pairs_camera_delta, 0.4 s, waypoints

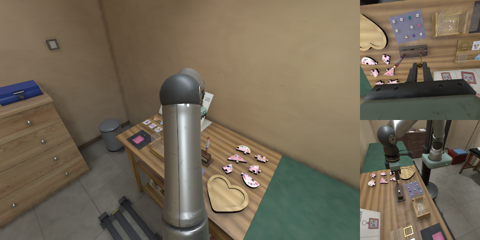R 75 27 837, 0 81 59, -75 -39 54, 13. Base. Camera 758, 0 -80 -60

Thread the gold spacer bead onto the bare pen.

position x=+8 y=-1 z=+15 rotation rx=+0.4 ry=+0.0 rz=+0.1 grip=-2
